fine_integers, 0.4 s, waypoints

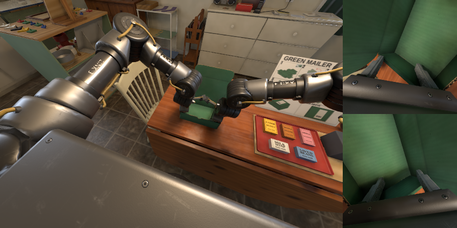R 569 -77 788, 53 7 -85, 85 -10 52, 83. L 566 97 803, 58 4 -81, -80 -16 -58, 83. Base. Head 20 55. Camera 110 24 1319, 55 20 -81, 34 -94 0
56904,-7658,78794,20138,18651,6476,8290,56574,9698,80339,-20253,16990,-6154,8279,0,0,0,3510,9519

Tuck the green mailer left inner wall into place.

56999,-7379,81445,19794,18747,6209,9990,56940,9241,82095,-20757,17348,-5597,8679,1,0,-1,3510,9519
